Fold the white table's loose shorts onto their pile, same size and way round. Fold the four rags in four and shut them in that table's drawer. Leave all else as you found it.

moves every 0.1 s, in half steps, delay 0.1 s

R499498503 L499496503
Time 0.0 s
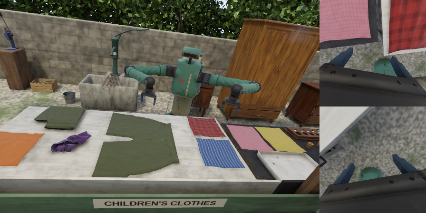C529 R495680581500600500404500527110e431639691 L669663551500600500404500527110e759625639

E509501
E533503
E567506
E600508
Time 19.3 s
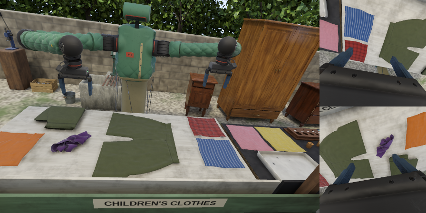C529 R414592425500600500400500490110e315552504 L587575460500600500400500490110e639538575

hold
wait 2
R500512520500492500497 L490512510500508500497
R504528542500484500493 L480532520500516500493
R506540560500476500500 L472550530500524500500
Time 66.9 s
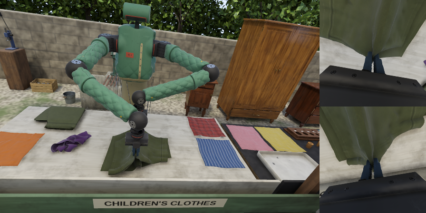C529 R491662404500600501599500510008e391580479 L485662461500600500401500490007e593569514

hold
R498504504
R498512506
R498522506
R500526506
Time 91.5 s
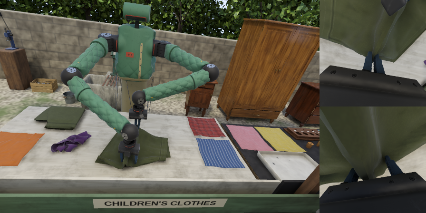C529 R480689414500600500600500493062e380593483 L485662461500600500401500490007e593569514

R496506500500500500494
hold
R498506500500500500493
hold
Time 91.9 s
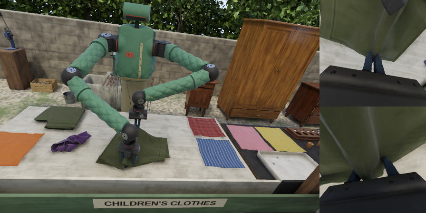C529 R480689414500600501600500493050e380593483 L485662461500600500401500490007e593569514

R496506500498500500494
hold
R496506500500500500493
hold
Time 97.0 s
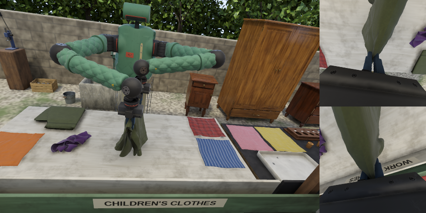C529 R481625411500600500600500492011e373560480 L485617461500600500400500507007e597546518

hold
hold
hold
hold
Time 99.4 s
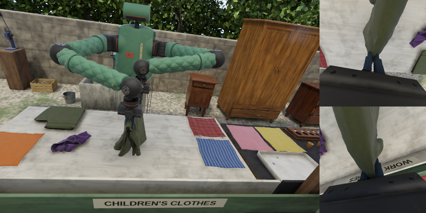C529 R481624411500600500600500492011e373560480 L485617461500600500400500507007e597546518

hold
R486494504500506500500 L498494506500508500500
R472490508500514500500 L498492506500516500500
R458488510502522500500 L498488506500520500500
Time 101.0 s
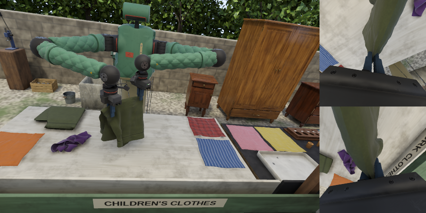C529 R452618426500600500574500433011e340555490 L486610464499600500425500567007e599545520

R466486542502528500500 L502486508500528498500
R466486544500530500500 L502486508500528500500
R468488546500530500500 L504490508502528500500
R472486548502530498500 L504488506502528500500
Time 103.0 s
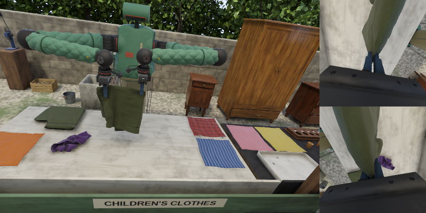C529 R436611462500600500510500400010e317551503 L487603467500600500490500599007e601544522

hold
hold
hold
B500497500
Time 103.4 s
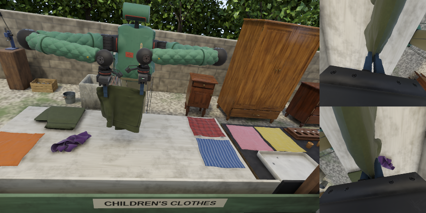C529 R436610462500600500510500400010e317551503 L487603467500600500490500599007e601544522

B499491500
L498496504 B498484501
B498478501
B497472500
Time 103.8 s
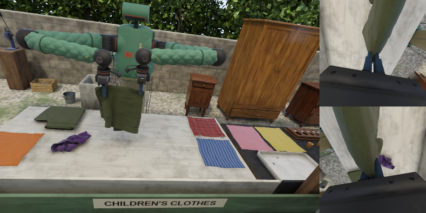C529 R433610462500600500510500401010e310551503 L483603468499600500490500599007e595544522

B496467499
B495461500
B495456501
B495451500
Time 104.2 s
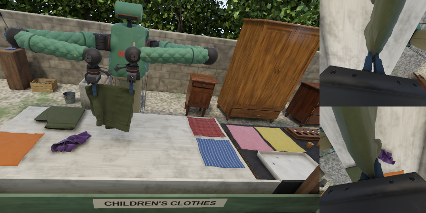C529 R416610462500600500510500401010e294551503 L467603468499600500490500599007e578544523

B494448500
B493444500
B494443500
B493440500
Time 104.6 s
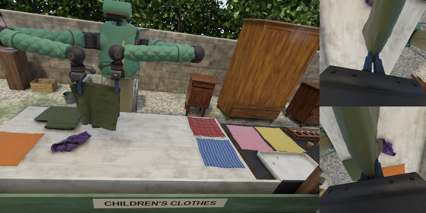C529 R393611463500600500510500401010e270551503 L444603468499600500490500599007e554544523

B493441500
B493439500
B493440500
B493440500
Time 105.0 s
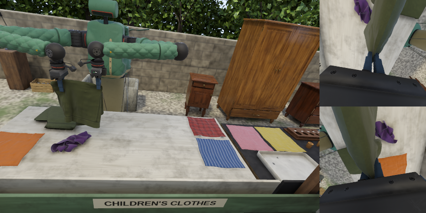C529 R370610463500600500510500401010e250551504 L421603469500600500490500599007e535544523

B494442500
B494445500
B494449500
B495453500
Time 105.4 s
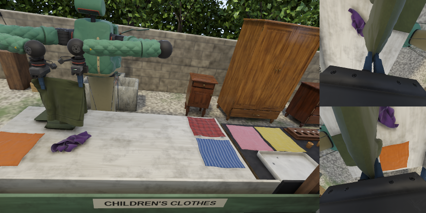C529 R342611463500600500510500401010e220551504 L392603469500600500490500599007e504544524

B495457500
B496463500
B496469500
B497473500
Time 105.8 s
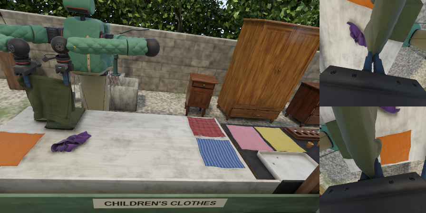C529 R324610464500600500510500401010e203551504 L375603469500600500490500599007e488544524

B498480500
B499487500
B499493500
hold
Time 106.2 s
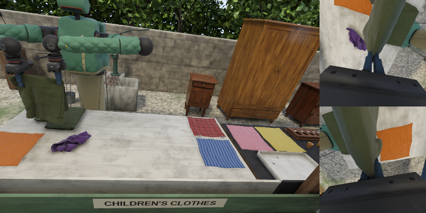C529 R316611464500600500510500401010e197551504 L367603469500600500490500599007e481544524

hold
hold
hold
hold
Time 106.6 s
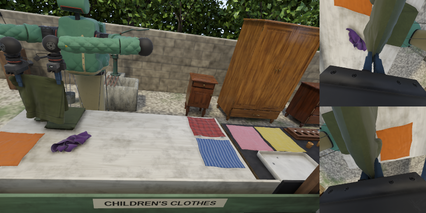C529 R316610464500600500510500401010e196551504 L367603469499600500490500599007e481544524

R498496502500500500500 L498496502500500500500
hold
hold
hold
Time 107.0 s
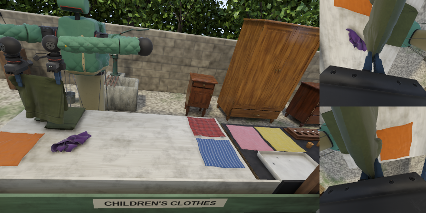C529 R316610464500600500510500401010e197551504 L367603469499600500490500599007e481544524

hold
L502498504
hold
R500498502 L502498502
R504508492496500502500 L506504492496500498500
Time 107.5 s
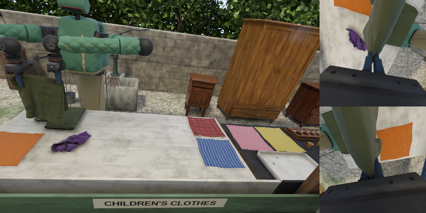C529 R316610464499600500510500401010e197551504 L367603469499600500490500599007e481544524

R506520480490500504500 L512514484490500498500
R510530472486502506500 L516522478486500498500
R512534470482502506500 L520528476484500498500
R510538472480502508500 L518532480482498498500
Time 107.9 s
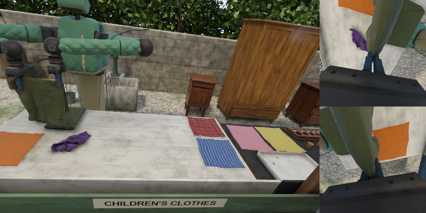C529 R318616459496600492510493401010e200553501 L369607465500600493490507599007e482546525

R508540478480502508500 L516532484480498498500
R506536484482500508500 L512532490482500498500
R504536490482500508500e524510484 L510534496482500498500e504520502
R500540496478502506500 L506538500478500496500e502518500
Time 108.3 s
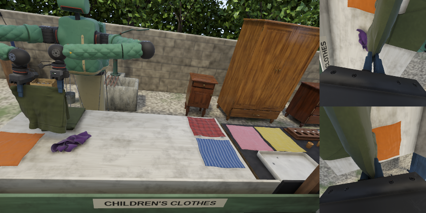C529 R320625454490597479510480403010e205555499 L372615462501598480490520598007e485550527

R498538502476502502500 L504536506476500496500e502522500
R498540508474500500500 L500538516474498496500e502526500
R496540514472500500500 L498540522472498498500e504530502
R496538518470500498500 L498542528470500498500e508534504
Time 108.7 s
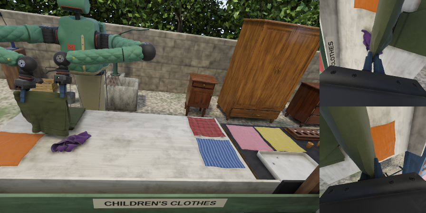C529 R320634454488592462509463408010e204559499 L372624463504593463491537592006e487554528

R498534520470500498500 L498540532472500496500
R498530524474500498500 L498534534474500496500
R496528528478500498500 L498534536478500498500
R494524530480500498500 L496528538480498498500
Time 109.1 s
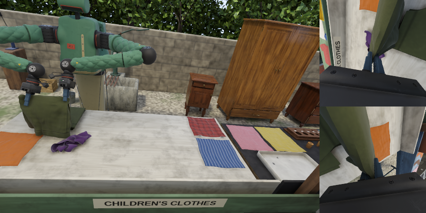C529 R319640458490584446509447416010e204562499 L372632469505585447492553584006e488559529

R494522536482500498500 L496526542482498498500
R494518540482500498500 L496522544482500498500
R496518542482500498500 L496520548482500498500e494526496
R496512536484500500500 L496514540486498498500
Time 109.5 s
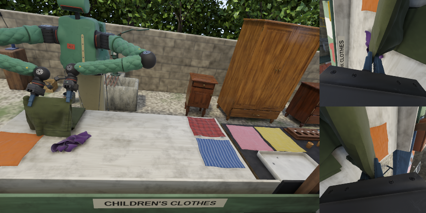C529 R318646466491574434507434425009e203570500 L371638478506575434493566575006e488567529

R496506528490500500500e504514498 L498508530490498498500
R498502516494500500500e502506498 L498504518494500500500
Re504504498
hold
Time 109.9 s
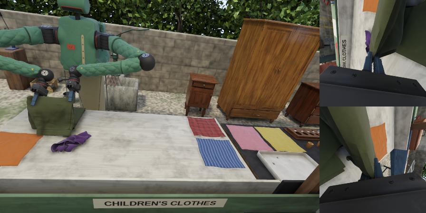C529 R318648471492570429507429429009e203572500 L370640483507571430493571571006e487569529

R498498502
hold
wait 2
L502496504
hold
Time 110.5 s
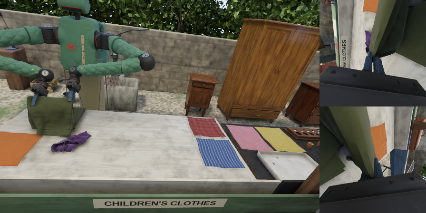C529 R318648471492570429507429430009e203572500 L370640484507571430493571571006e487569529

hold
hold
R498502512496500500500 L500502514496500498500
R496506524494500500500 L498508526494500498500
R496512536492500500500 L496514538492498498500
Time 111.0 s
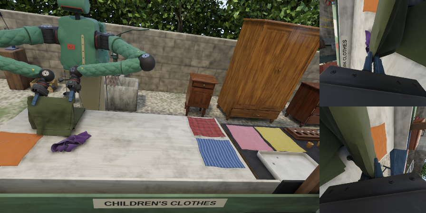C529 R318648472492569428507428431009e203572500 L370641485507570429493572569006e487570529

R496514540490500498500 L496516542490498498500
R494518542488500498500e508528500 L496520544488500498500
R494518542488500500500e510522496 L496522546488500500500
R496518542488500500500 L498522544488500500500
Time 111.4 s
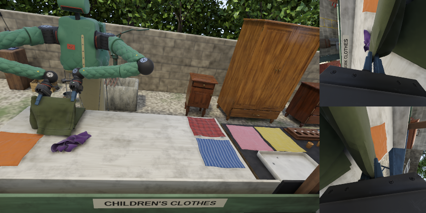C529 R317652480492563423506423436009e204578500 L369645494507564424494577564006e486576528

R496520542488500498500 L498522546488500498500e488532494
R496520540490500498500 L496522542490498498500e480532490
R494522540490500500500 L496524542490498498500e484534492
R494522538490500500500 L496524542490500498500
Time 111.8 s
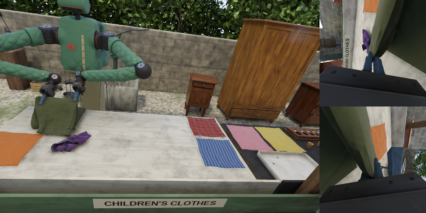C529 R316658490493556418506418443008e207586500 L368652504508557418494582557006e482586526

R496522540492500500500 L496526542492500498500
R496524540492500500500e516532500 L498528542492500498500
R496524540490500500500e518534500 L498528542492498498500
R496526540490500498500e516532500 L496528542492498500500
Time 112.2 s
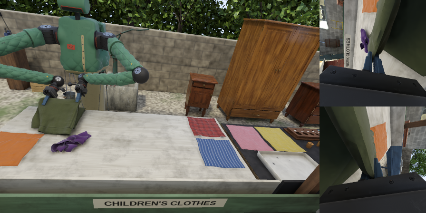C529 R315663498493551414506414449008e210593499 L367658512508552415495586551006e478595526

R496526538492500498500e514536504 L496530540492500500500e490554514
R496526538494500500500e502552514 L498528538492500498500e502566532
R496528538492500500500e492566528 L500530540492500498500e508576542
R496528536492500500500e486570536 L498530540492500498500e508576544
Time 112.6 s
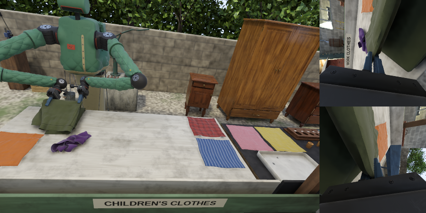C529 R315669505494547412505412453008e212601501 L366663519508547412495588547006e476605528

R496528536492500500500e484570540 L496532540492500498500e508574548
R496528536494500500500e482564542 L496530538494500500500e508566550
R494528534494500498500e482562542 L498532536494500500500e508560552
R496522526494500498500e486548536 L498526528494500498500e506550542
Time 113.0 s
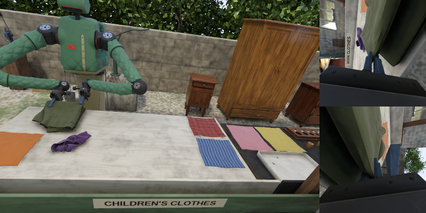C529 R314676513494542410504410457008e209619511 L366671528509543410495591542006e478625541

R496516520494500500500e490534526 L498518520e504534532
R498508510e494516514 L500508512498498500500
hold
hold
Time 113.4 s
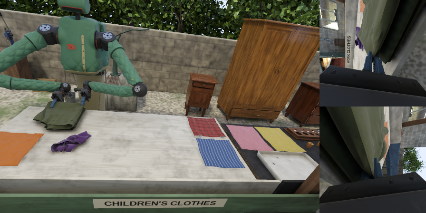C529 R313678516494540409504409460008e208624515 L365674531509541409496591541006e478630545

hold
hold
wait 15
R498498508502500500500e492506510 L500504508502500500500e508506514
R498498512504500500500e486514518 L500508512e512514524
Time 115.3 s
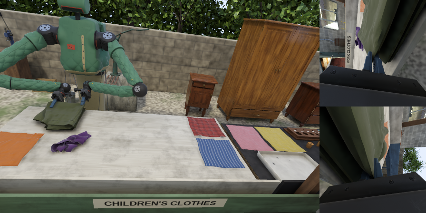C529 R313678516494540409504409460008e208624515 L365674531509541409496591541006e478630545

R498496514504500500500e486516522 L500510514504500500500e512518528
R498496514504500500500e486516520 L498510514504500500500e510516528
Re492508512 L498506510e508508516
L500502506
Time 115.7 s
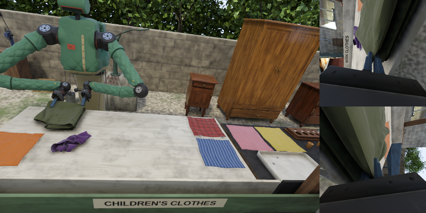C529 R313678518494543410504410457008e205628519 L365676533509543410496590543006e479634550

R498498502
hold
hold
hold
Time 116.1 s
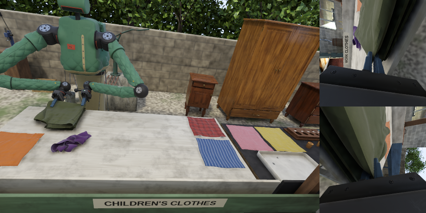C529 R313678518494543410504410456008e204628519 L365677533509543410496590543006e480635551

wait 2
R500496502500502502505e494506508 L500498502500500500507e508502510
R500494502500502502518e490512516 L500496502500500500520e510508520
R500492502500500500500e486512520 Le510510522
Re486510518 L500494502e510508520
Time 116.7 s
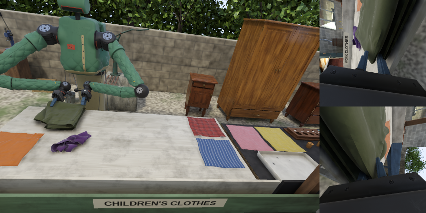C529 R313678518493544410505410456026e203630522 L365677533509543410496590543026e481637555

R500496502 L500496502e508504512
hold
hold
hold
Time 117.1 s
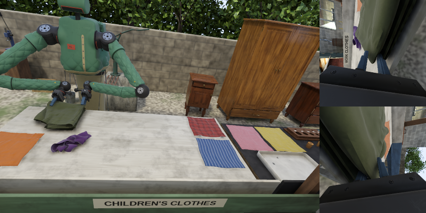C529 R313677518493544410504410456026e202631524 L365676533509544410496590543026e481638556

hold
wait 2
R500498504
hold
hold
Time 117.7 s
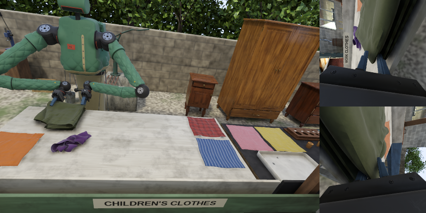C529 R313677518493544410505410456026e202631524 L365676533509543410496590543026e481638556

hold
R492498508e486502514 L506498504502500500500e512498514
R484496516502500500500e474508528 L512498508e520500526
R476494522504500500500e462510540 L518496514504500500500
R470492524504500500500e454508548 L520496514504500500500
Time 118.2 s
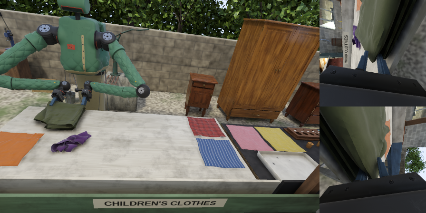C529 R311677520493545411505411455026e197633529 L367676534509545411496589545026e485638560

R468490522504500500500e456498540 L522496512504500500500
R470490520504500500500 L522496510504500500500
R470488516504500500500 L524496510504500500500
R470488512504500502504 L520494508504500502504
